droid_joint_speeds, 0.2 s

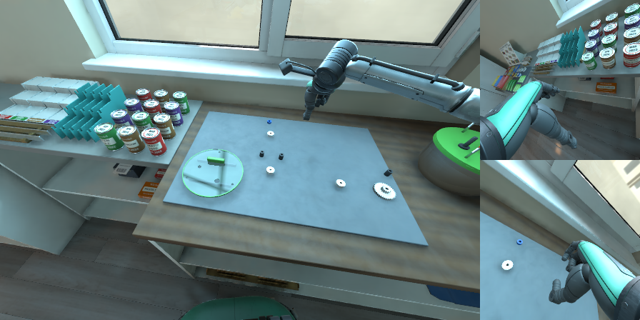R joints 100 50 -88 91 53 -74 67, 653 -265 127, 4 -3 -100, 93 -37 5, 27, tips 16 18 107, 16 77 109, 6 43 74, -10 40 66, -21 39 60. L joints 13 53 37 135 48 -116 37, 389 428 213, 0 0 -100, -86 -51 0, 96, tips 15 12 123, 21 -106 124, 4 -106 125, -13 -107 122, -28 -104 102. Torso joints 185. Base. Head -4 37. Camera 172 -7 447, 66 -6 -75, -7 -100 2

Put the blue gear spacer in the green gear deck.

[-0.18, -0.62, 0.00, -0.88, 0.00, 0.51, -0.45, 0.82, 0.001, -0.001, -0.005, 0.004, -0.026, 0.001, 0.000, 0.000, 0.000, 0.000, 0.000, 0.000, 0.000, 0.000, 0.000, 0.00, 0.00, 0.00, 0.00, 0.00, 0.00, 0.00, 0.00, 0.000, 0.000, 0.000, 0.000, 0.000, 0.000, 0.000, 0.000, 0.000, 0.000, 0.000, 0.000, 0.000, 0.000, 0.000, 0.000, 0.000, 0.000, 0.00, 0.00, 0.00]
